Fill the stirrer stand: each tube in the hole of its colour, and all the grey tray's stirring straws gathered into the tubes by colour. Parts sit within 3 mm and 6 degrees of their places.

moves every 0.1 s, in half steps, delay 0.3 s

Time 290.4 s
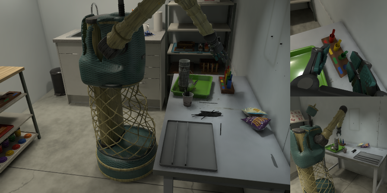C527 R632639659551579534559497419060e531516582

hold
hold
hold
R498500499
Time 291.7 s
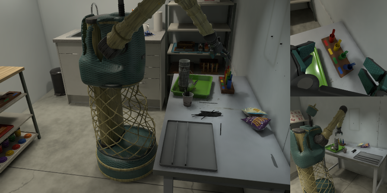C527 R632639659551579534559497419112e531516582

hold
hold
hold
hold
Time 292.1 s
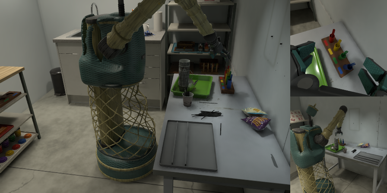C527 R632639659551579534559497419112e531516582

done
